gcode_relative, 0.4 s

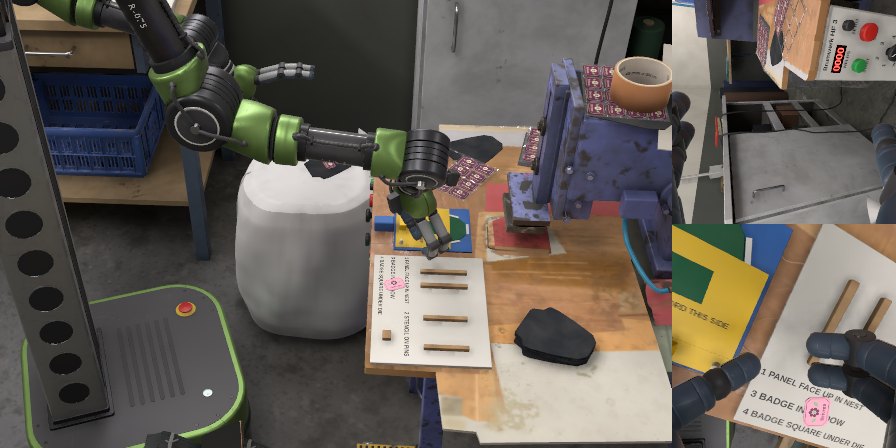R 540 -371 39, 20 -10 -97, 17 -98 13, 29, tips 0 -24 130, 12 23 130, -12 23 131. L 427 51 96, 89 -32 -31, -29 10 -95, 126, tips 0 75 145, 12 -74 147, -12 -74 147. Base. Camera 45 -1465 1110, 22 73 -65, 95 -30 -1

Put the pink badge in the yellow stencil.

T1 G91 G1 X-24.5 Y-17.9 Z-2.7 A6.7 B1.9 C-38.0 S29.6
